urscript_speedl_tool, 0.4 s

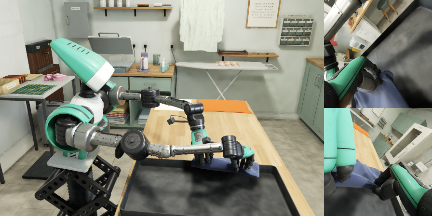R 307 613 926, 16 96 21, 58 -26 77, 4, tips 15 31 125, 21 49 125, 5 51 127, -13 48 122, -28 49 109. L 157 613 951, 21 97 16, -2 -15 99, 3, tips 13 -34 125, 22 -52 126, 6 -52 126, -13 -50 122, -27 -49 110. Base. Camera 879, 0 37 93, 100 0 0

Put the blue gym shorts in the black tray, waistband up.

speedl(in_tool([-0.002, 0.000, 0.000, 0.00, 0.00, 0.00]), a=5) # right
rq_move(255) # right
set_thumb([0.000, 0.000, 0.000]) # right
set_index([0.000, 0.000, 0.000]) # right
set_middle([0.000, 0.000, 0.000]) # right
set_ring([0.000, 0.000, 0.000]) # right
set_little([0.000, 0.000, 0.000]) # right
speedl(in_tool([0.000, -0.001, 0.000, 0.00, 0.00, 0.00]), a=5) # left
rq_move(255) # left
set_thumb([0.000, 0.000, 0.000]) # left
set_index([0.000, 0.000, 0.000]) # left
set_middle([0.000, 0.000, 0.000]) # left
set_ring([0.000, 0.000, 0.000]) # left
set_little([0.000, 0.000, 0.000]) # left
set_base([-0.003, -0.213, -0.006])
